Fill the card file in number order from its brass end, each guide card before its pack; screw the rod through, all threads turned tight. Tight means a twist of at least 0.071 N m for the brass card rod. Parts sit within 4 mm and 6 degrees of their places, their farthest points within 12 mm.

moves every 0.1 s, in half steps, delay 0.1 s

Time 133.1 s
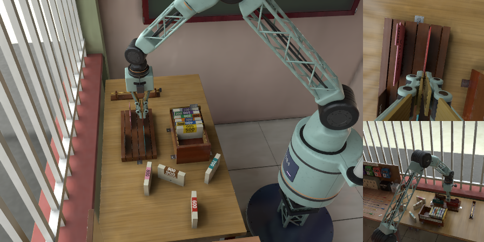C543 R458758541500600500599500514001e543594522

hold
R500498500
R500480500
R500456500
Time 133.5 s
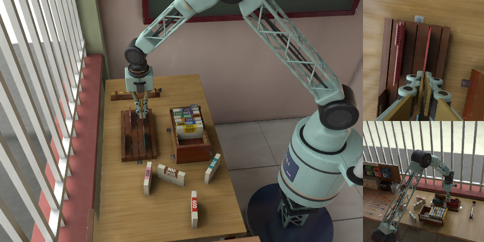C543 R458757541500600500599500514001e544593522

R501426499
R504406498
R511390497499496499500
R519388493501488499500
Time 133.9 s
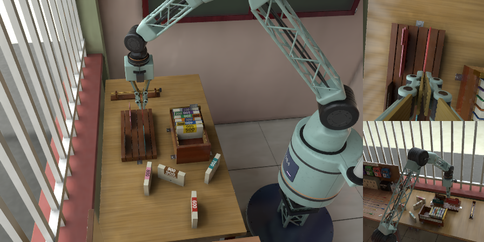C543 R459740541499600500599501514001e550587521

R536398487501468499500
R554414479501450499500
R572440474503440497500
R586462467503438497500
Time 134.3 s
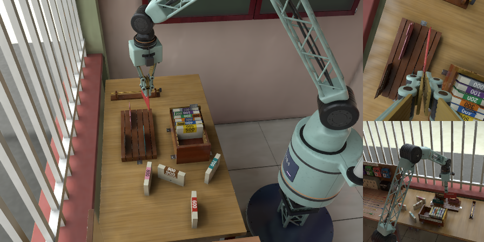C543 R468720537498600501591502541001e565574517

R594484464503438497500
R597494464501440499500
R597500464500440497500
R600500464500438497500
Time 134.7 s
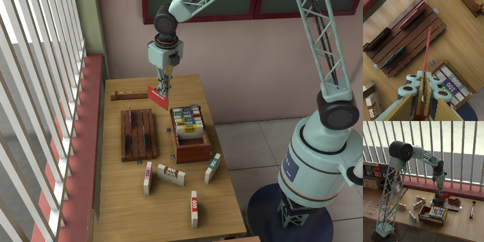C543 R488716530495600503563501578001e583562511

R597502464500438497500
R597502464500440497500
R596510465500440497500
R593518466499442499500
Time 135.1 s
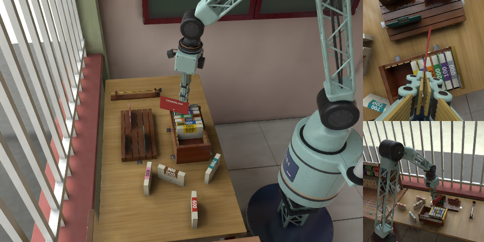C543 R509717522493600502521500598001e600554507

R579532469499452499500
R561546477500462497500
R535550488498478496500
R514542496
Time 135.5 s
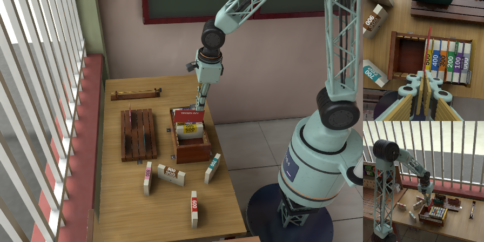C543 R525725516492600500487499599001e609551505

R503524500
R500508500500500500500
R500498500
hold
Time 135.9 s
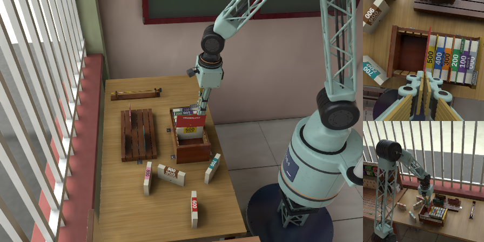C543 R526729516493600499486500599001e604552506

hold
hold
R500514500
R500528503
R499534504
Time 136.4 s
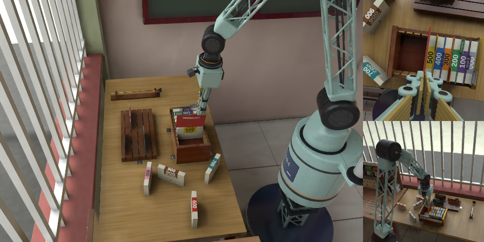C543 R526730516493600499486500599001e604553506

R503532503
R504532501
R504530501
R501524501501500496500
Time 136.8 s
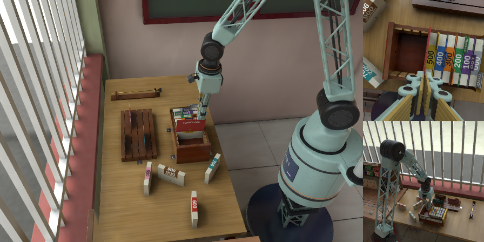C543 R526737516493600499486500599001e597555507

R494520500501500493500
R493522499501500490500
R490526499501500490500
R493530499501500493500
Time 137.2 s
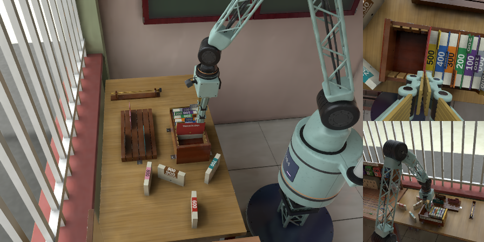C543 R525742516497600499486500599001e591558507

R499532499
R504522498
R501514501
hold
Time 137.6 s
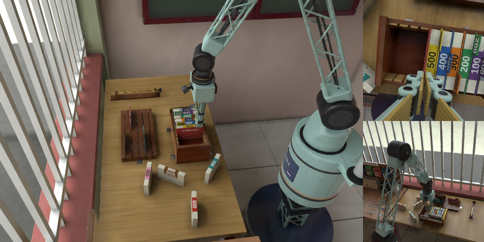C543 R524748516500600500486500599001e583562508

hold
hold
R499500499500500500540
R499498499500500500540
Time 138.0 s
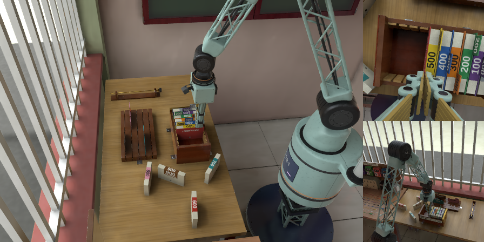C543 R524749516500600500486500599001e583562508

R500498500500500500540
R501494501500500500540
R500482500500500500540
R501466496500500500540
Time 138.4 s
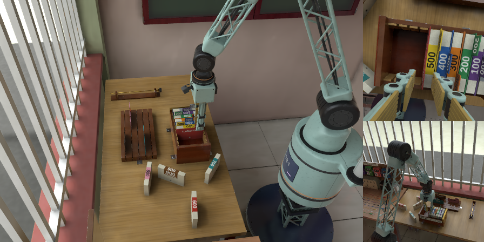C543 R524747516500600500486500599046e584561508

R501452484500500500540
R497450468500500500540
R495472434500500500540
R495498404500502500540
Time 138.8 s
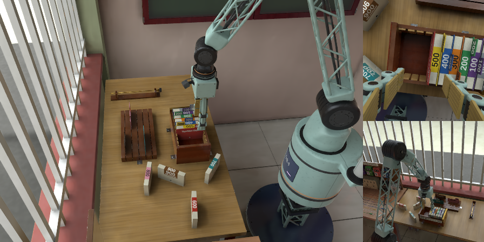C543 R524738509499600500487500599095e592557503

R494514390499504499540
R494518390499504499528
R493520388497504500500
R494518387496504499500
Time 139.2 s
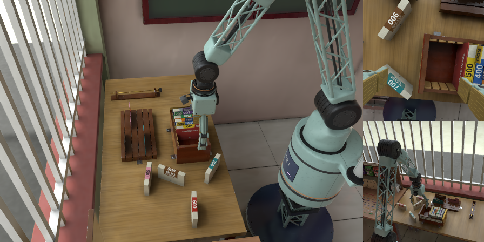C543 R523741488500600502489498599137e590558493

R496516388494504500500
R496518388494504500500
R496518388494504500500
R494518387494504500500
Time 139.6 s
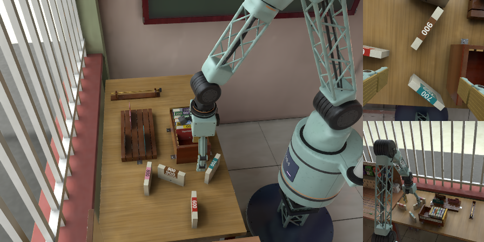C543 R522744464500600503493497600137e586561480

R496520388494504500500
R496520391494504500500
R496524397496504499500
R495530404496504499500
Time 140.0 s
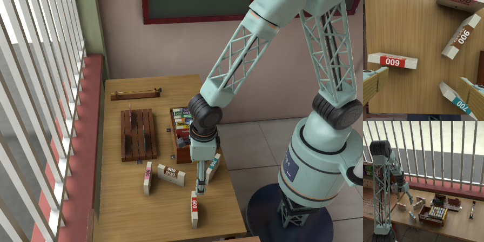C543 R520748440500600503496497600137e582565466

R496542418494504500500
R498548436
R498546463
R498540485494500500500
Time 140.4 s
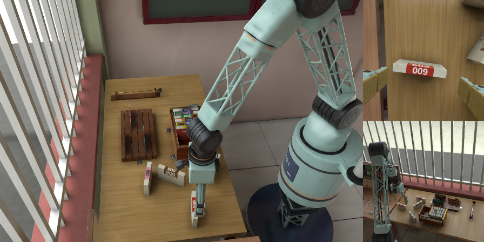C543 R520757424500600502499498600137e576572453

R500522497
R500508500
hold
hold
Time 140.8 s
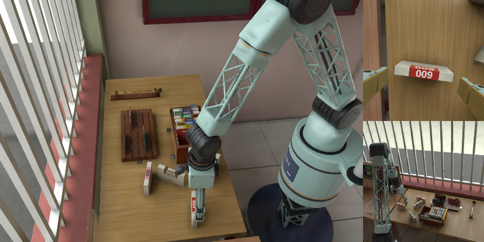C543 R520761423500600500499500600137e573575451

hold
hold
R500512500
R500524500
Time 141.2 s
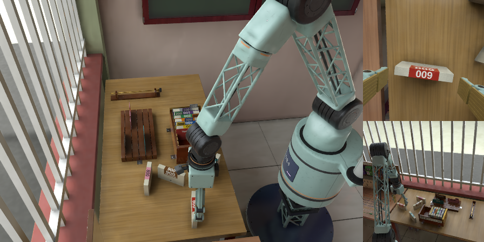C543 R520761423500600500499500600137e573575452

R500530500
R501526499
R500514500
R500504500
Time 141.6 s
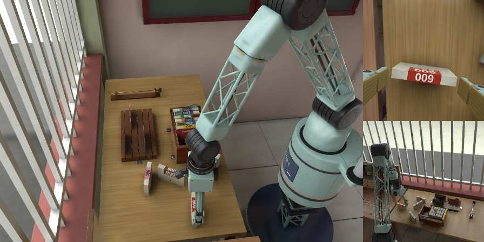C543 R520767423500600500499500600137e569578449

hold
hold
R500500500500500500480
hold
hold
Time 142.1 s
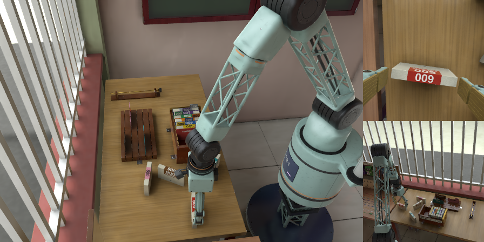C543 R520767423500600500499500600136e569578449

hold
hold
hold
R501498501
R500480503
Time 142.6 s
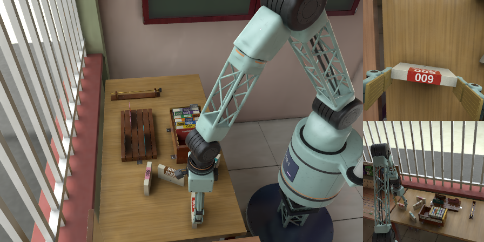C543 R520767423500600500499500600120e569578449

R500458506
R499434516500504500500
R497420530500510500500
R498420552499526499500
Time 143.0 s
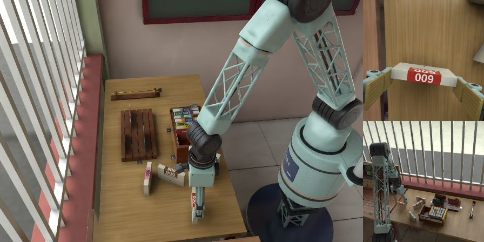C543 R520759425499600500500500600120e575573453

R497430572499542499500
R496448591499550499500
R497460602500554500500
R494472611500556500500
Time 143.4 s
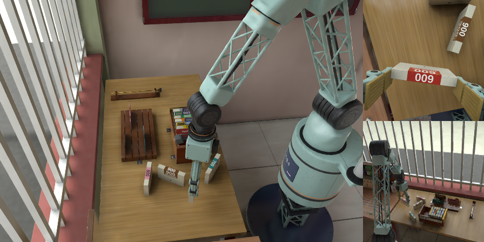C543 R519743439499600497527503596120e585564468

R494478614503558500500
R493482615503558500500
R496482615503558500500
R496482618503558503500
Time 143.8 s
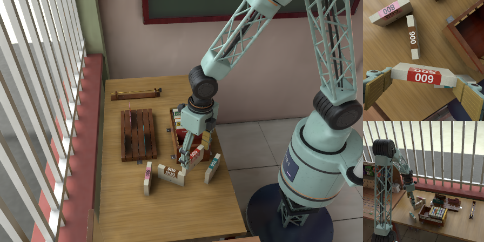C543 R518738464498600495565505576120e589559483

R495482616503558503500
R494486614504558501500
R496490609506554500500
R497498599507544501500
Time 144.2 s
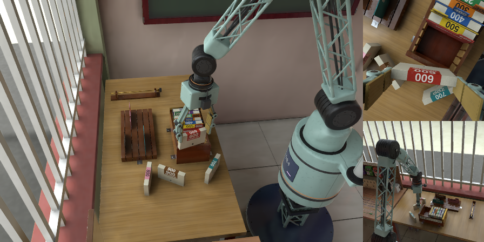C543 R517734489495600495591507540120e594556495

R496510588506534503500
R496524558506520503500
R499530528506508500500
R498522509
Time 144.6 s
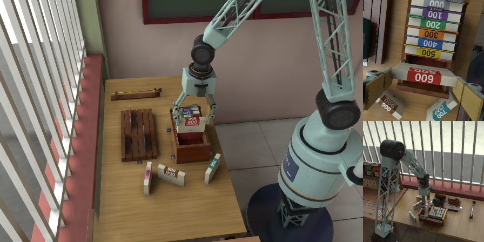C543 R516735507493600497599507515120e593557503

hold
hold
hold
R502514504
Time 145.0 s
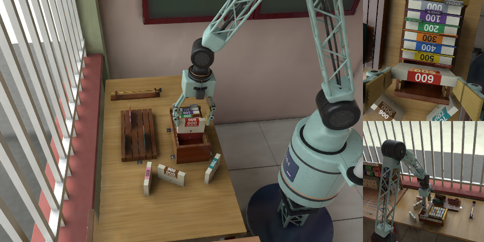C543 R516738508493600499599507515120e590558503

R502528507
R502534507
R506528505
R502526504503500497500
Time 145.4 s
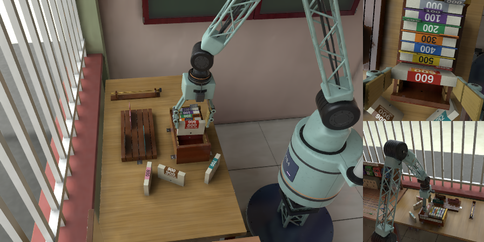C543 R516743509494600499599506515120e586560504

R497524503501500493500
R494524500501500490500
R494528500501500493500
R496530499
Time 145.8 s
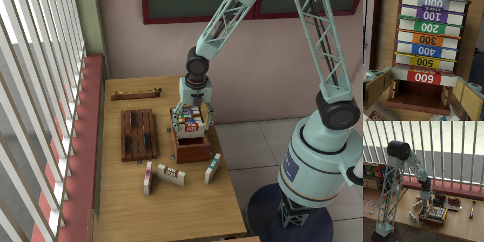C543 R516749510499600500599501515120e579564504

R499530499501500501500
R500522500
R500514500
hold
